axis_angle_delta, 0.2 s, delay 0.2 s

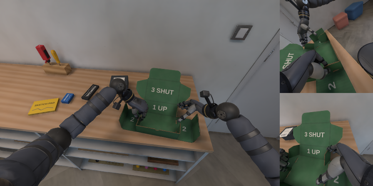R 555 -118 89, -9 68 -72, 98 -8 -19, 96, tips 15 -12 123, 22 106 124, 4 108 125, -13 107 121, -28 104 102. L 501 83 49, -11 -1 -99, -5 100 0, 0, tips 15 -40 124, 17 -52 125, 7 -45 63, -10 -43 56, -22 -42 51. Base. Camera 130 14 621, 70 13 -71, 18 -98 0

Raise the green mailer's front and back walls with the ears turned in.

right position: -4.0 0.3 -0.7; rotation: 0.52 0.56 0.65 0.5; gripper: 9.6; thumb: 0.0 0.0 0.1; index: -0.1 0.0 0.0; middle: 0.1 -0.2 0.0; ring: 0.0 0.0 0.0; little: 0.1 0.0 0.0
left position: 0.0 0.1 -0.3; rotation: 0.74 -0.67 0.02 0.3; thumb: 0.5 -2.1 -0.9; index: 0.3 2.1 -1.0; middle: 0.0 0.0 0.0; ring: 0.0 0.0 0.0; little: 0.0 0.0 0.0
base: 0.0 0.0 0.0
